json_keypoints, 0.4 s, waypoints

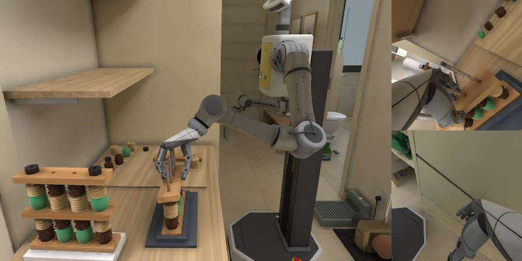R 222 -246 842, -38 0 -93, 93 2 -38, 104, tips 9 -10 133, 25 112 135, 7 113 135, -11 113 131. L 527 648 1025, 4 36 -93, -100 -3 -5, 35, tips 14 -24 134, 25 -82 136, 6 -68 133, -11 -70 131. Base. Camera 446 1361 1400, 2 -95 -31, -100 -2 -1
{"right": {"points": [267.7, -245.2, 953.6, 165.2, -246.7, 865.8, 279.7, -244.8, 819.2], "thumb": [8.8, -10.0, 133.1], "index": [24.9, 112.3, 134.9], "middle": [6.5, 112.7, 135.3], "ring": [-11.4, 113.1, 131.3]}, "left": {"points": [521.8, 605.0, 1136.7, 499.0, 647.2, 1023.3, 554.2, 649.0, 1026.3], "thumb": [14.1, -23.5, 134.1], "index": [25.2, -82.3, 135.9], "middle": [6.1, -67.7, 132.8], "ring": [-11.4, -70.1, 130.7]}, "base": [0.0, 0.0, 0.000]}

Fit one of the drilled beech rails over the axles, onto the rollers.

{"right": {"points": [267.7, -244.9, 953.6, 165.2, -246.5, 865.7, 279.8, -244.6, 819.1], "index": [24.9, 112.2, 134.9], "middle": [6.5, 112.7, 135.4], "ring": [-11.4, 113.0, 131.4]}, "left": {"points": [522.1, 604.9, 1136.8, 497.5, 647.0, 1023.3, 556.0, 648.7, 1026.4], "thumb": [13.7, -22.3, 134.2], "index": [25.1, -84.6, 135.9], "middle": [6.0, -69.7, 132.8], "ring": [-11.3, -70.5, 130.7]}, "base": [0.0, 0.1, 0.000]}
